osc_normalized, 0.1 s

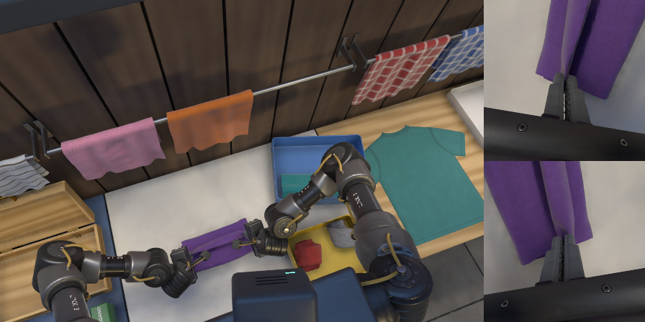R 369 -97 57, 42 18 -89, 90 3 43, 3. L 365 116 55, 43 -16 -89, -90 -4 -43, 4. Camera 110 24 1284, 39 -14 -91, -33 -94 0

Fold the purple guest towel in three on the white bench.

[-0.020, -0.004, -0.029, 0.005, -0.013, -0.001, 0.96, -0.017, 0.001, -0.030, -0.011, -0.022, 0.000, 1.00]
